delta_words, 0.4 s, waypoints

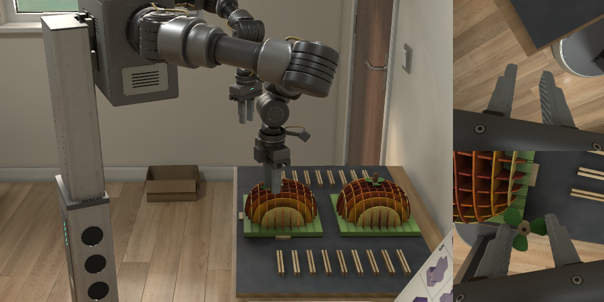R 106 715 1470, 0 100 0, 39 0 -92, 37. L 54 703 1951, 0 100 0, -69 0 -72, 26. Base. Camera 888, -1 39 92, 100 2 0

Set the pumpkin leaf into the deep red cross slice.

R right 25 up 12 away 78 cw 16 close 3 L away 1 tipaway 0 B500500500
